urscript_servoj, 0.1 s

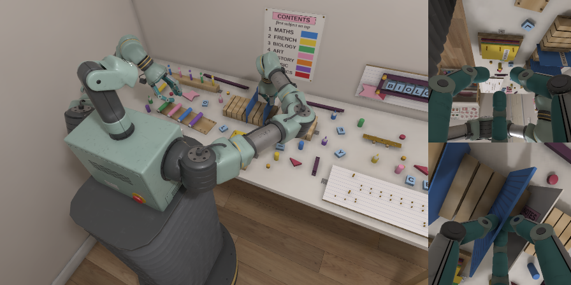R joints 78 32 -75 80 -145 106 -78, 636 -207 130, 24 0 -97, 0 -100 0, 1, tips 0 -10 147, 5 5 146, -7 5 145. L joints 66 45 -40 131 -115 109 83, 381 108 271, 6 -57 -82, 82 50 -29, 29, tips 0 23 147, 19 -11 147, -20 -11 147. Torso joints 367. Base. Camera -271 -497 996, 52 37 -77, 46 -88 -10
servoj([1.3698, 0.5572, -1.3060, 1.3951, -2.5296, 1.8434, -1.3603]) # right
rq_move(253) # right
set_thumb([0.000, -0.010, 0.147]) # right
set_index([0.005, 0.005, 0.146]) # right
set_middle([-0.007, 0.005, 0.145]) # right
servoj([1.1573, 0.7845, -0.7005, 2.2914, -2.0139, 1.9093, 1.4476]) # left
rq_move(202) # left
set_thumb([0.000, 0.023, 0.147]) # left
set_index([0.019, -0.011, 0.147]) # left
set_middle([-0.020, -0.011, 0.147]) # left
set_torso([0.367])
set_base([0.000, 0.000, 0.0000])

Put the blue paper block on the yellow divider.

servoj([1.5059, 0.5838, -1.3268, 1.4560, -2.4820, 1.9640, -1.3818]) # right
rq_move(255) # right
set_thumb([0.000, -0.001, 0.142]) # right
set_index([-0.003, -0.002, 0.140]) # right
set_middle([0.001, -0.001, 0.141]) # right
set_index([0.020, -0.011, 0.147]) # left
set_middle([-0.020, -0.012, 0.147]) # left
set_base([0.000, 0.000, -0.0002])
